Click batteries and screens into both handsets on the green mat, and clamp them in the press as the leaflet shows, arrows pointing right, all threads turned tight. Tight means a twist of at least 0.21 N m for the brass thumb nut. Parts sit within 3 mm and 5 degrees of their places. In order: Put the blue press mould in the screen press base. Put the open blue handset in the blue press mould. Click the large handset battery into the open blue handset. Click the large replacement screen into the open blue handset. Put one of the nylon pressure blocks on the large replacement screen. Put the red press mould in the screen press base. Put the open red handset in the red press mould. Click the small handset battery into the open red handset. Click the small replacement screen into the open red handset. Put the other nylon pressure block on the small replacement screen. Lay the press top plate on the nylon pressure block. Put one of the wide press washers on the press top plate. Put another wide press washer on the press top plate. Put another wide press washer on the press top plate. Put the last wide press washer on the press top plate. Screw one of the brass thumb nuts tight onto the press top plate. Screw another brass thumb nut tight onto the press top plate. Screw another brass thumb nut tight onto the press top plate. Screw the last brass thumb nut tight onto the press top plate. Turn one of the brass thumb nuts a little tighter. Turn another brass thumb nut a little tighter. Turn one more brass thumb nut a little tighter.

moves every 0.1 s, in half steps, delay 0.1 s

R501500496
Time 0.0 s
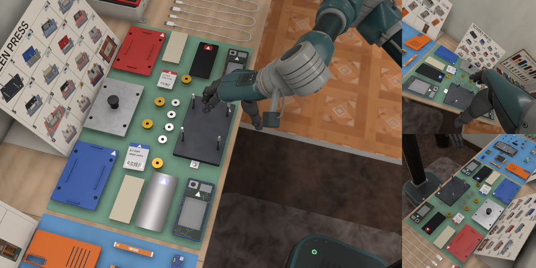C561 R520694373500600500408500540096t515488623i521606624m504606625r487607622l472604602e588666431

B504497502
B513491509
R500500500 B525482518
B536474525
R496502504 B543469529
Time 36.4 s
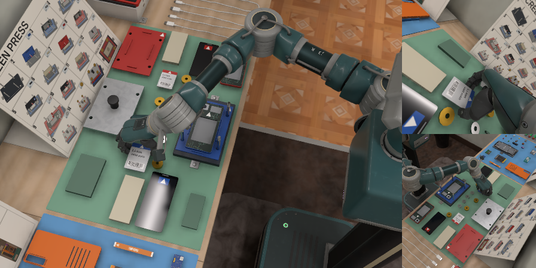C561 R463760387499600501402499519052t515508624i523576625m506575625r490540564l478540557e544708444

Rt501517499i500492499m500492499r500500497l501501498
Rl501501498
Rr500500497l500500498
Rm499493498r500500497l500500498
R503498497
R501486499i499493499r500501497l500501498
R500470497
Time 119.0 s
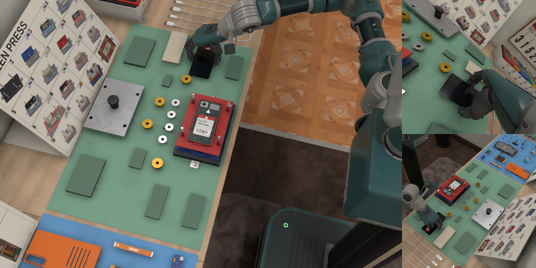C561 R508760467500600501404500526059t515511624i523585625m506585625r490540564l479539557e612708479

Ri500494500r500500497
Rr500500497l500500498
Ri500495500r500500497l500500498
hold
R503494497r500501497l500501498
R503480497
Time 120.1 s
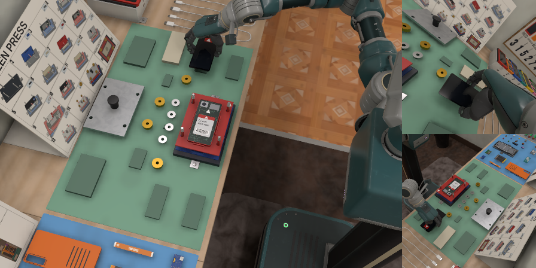C561 R508747465500600501404500527059t515510624i524584625m506584625r490542557l478541552e611706479

R503446416
R502470399504500498500e456484495
R500484392504500498500e449480494
R501490391504500498500
R504494391504500498500
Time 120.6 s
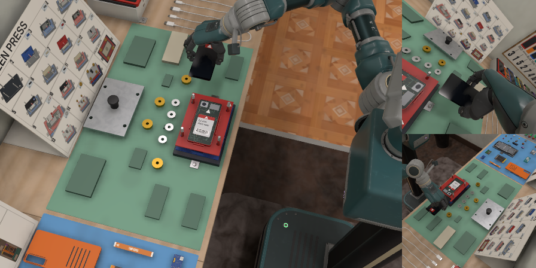C561 R507737443500600504403499526059t515510625i524584625m506584625r490542556l478542551e599701478

R504494391504500498500
R501492391504500498500
R502496394504500498500
R502504397504500498500
R502518411504500498500e424484461
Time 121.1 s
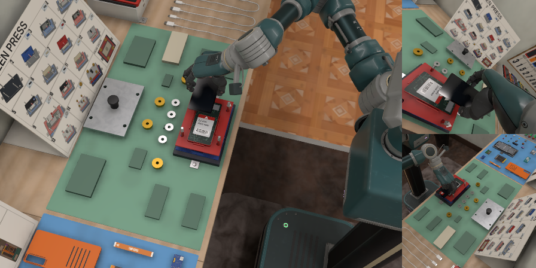C561 R508736413501600508404499526059t515510625i524584625m506584625r490542556l478542551e577697471

R502534432e445498472
R503540457
R503542479
R502530489
R503514494
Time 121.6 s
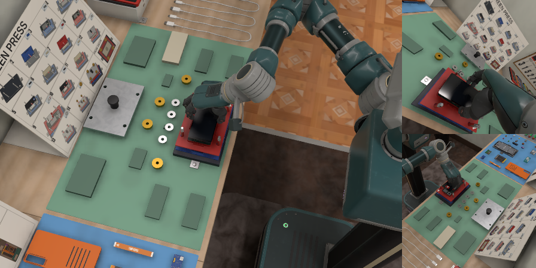C561 R508745403502600509404499526059t515510625i524584625m506584625r490542556l478542551e568699466

R501502496
hold
hold
R500502503
R498504509501498501500
R499506510
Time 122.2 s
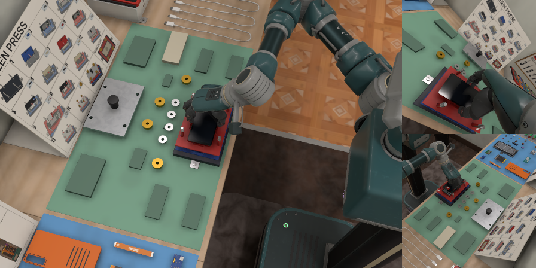C561 R508746403502600509404499526059t515510625i524584625m506584625r490542556l478542551e569700467

R500506506t499510499r500501500
R500506500
R500506497
R501506499
R501504499
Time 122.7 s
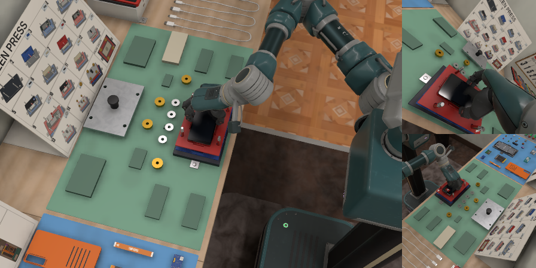C561 R507748404501600510403498525059t514510624i524584625m506584625r490543556l478542551e570701467

hold
R503500497
R503500497t501511499
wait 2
R500498497
R500496497
R503496497500502500500
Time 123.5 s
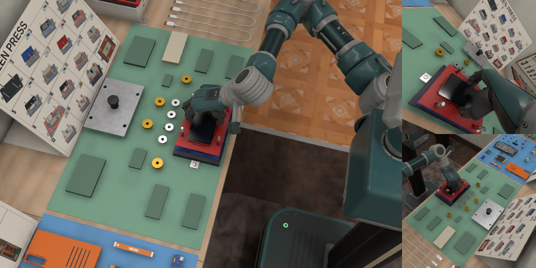C561 R507748404501600510403498525059t515510624i524584625m506584625r490543556l478542551e570701467

hold
R503498497500502500500
hold
R500500497
R500502497
hold
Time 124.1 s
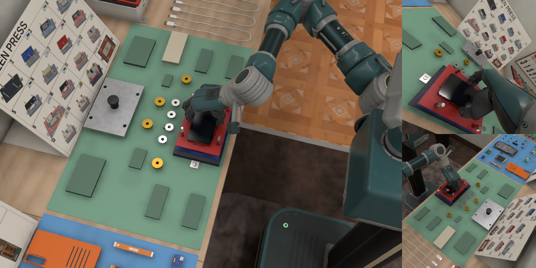C561 R507748404501600510404499527059t515510624i524584625m506584625r490543556l478542551e569701467

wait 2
Rt501505500i500498500m500497500
Rt500501500i500499500m500499500
Rt500499500i500501500m500501500
Rt500498500i500502500m500502500
Rt500498500i500503500m500503500
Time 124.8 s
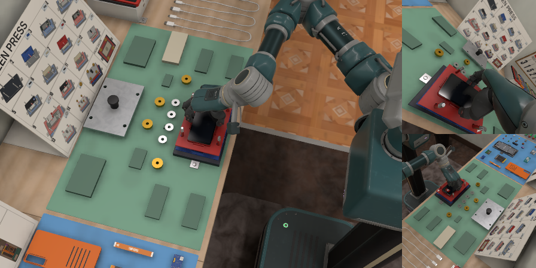C561 R507748404501600510404499527061t515509624i524585625m506585625r490543556l478542551e569701467

Rt500497500i500503500m500503500
Rt500494500i500505500m500505500r500498503l501498502
Rr500497504l500499503
Rr500498507l501498506
Rl500499503
